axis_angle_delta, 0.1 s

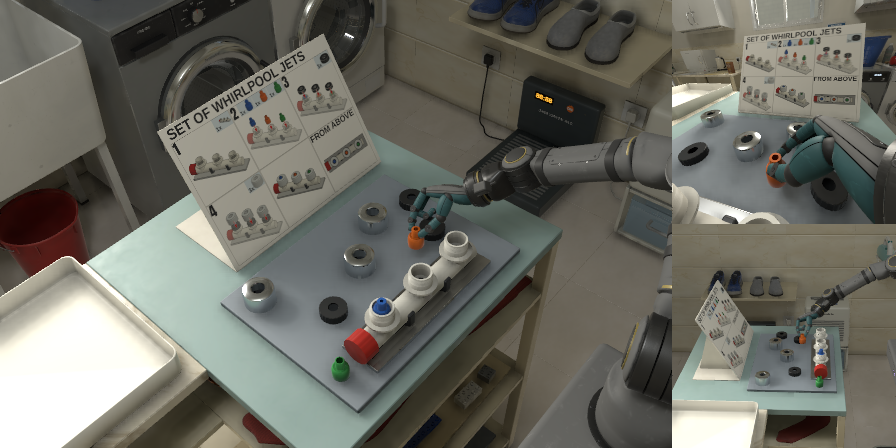R 540 -95 923, 8 74 -67, 99 -11 0, 5, tips 13 27 104, 13 51 105, 5 37 58. Base. Camera -15 642 1849, 51 -49 -70, -73 -68 -6

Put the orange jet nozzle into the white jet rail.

position: -3.1 3.5 5.2; rotation: 0.00 0.00 -1.00 4.0; gripper: 0.0; thumb: 0.1 0.7 -0.2; index: 0.1 -0.6 -0.2; middle: 0.0 0.0 -0.3
